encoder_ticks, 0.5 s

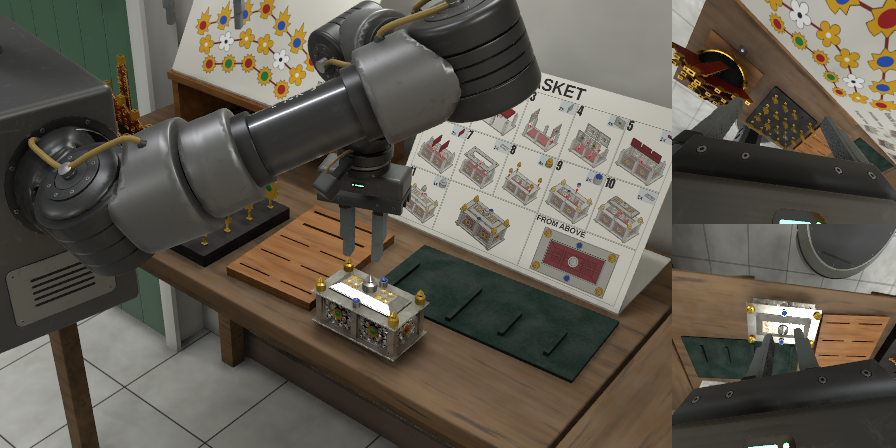R joints 120 36 -113 130 -71 15 151, 422 -237 150, 1 0 -100, -51 86 0, 28. L joints 143 27 -143 96 -62 43 -172, 536 319 287, 0 0 -100, 64 -77 0, 110. Torso joints 623. Base. Camera -223 -975 788, 54 66 -52, 78 -63 1
3413,2456,757,3525,1244,2216,3763,28,3674,2351,420,3137,1340,2539,85,110,623,0,0,2048

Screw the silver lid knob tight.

3469,2482,783,3586,1232,2273,3805,28,3674,2351,420,3137,1340,2539,86,110,623,0,0,2048
